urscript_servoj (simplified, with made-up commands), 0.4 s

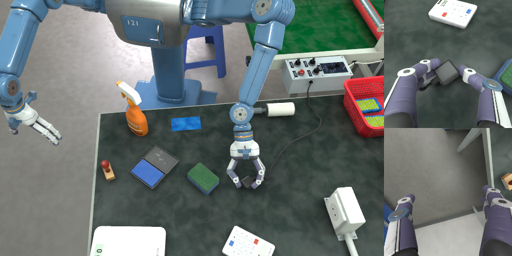R joints 132 0 62 0 -69 -90, 659 -225 893, 0 0 -100, 0 100 0, 126, tips 0 -75 146, 12 74 147, -12 74 147. L joints 142 45 105 38 25 8, 632 473 787, 67 24 -71, 17 -97 -17, 36, tips 0 27 144, 12 -22 146, -12 -32 146. Torso joints 565. Camera 1135 399 1776, -56 -12 -82, -21 98 0
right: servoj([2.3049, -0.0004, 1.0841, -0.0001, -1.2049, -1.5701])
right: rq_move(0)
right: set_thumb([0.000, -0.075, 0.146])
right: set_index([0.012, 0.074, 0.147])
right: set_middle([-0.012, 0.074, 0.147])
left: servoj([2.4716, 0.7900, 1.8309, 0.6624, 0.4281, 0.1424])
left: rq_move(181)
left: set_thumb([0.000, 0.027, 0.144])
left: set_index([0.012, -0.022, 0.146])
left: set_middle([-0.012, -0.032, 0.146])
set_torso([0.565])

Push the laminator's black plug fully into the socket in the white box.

left: servoj([2.5121, 0.7884, 1.8188, 0.8196, 0.4304, -0.0491])
left: rq_move(212)
left: set_thumb([0.000, 0.009, 0.139])
left: set_index([0.012, -0.007, 0.142])
left: set_middle([-0.012, -0.017, 0.143])
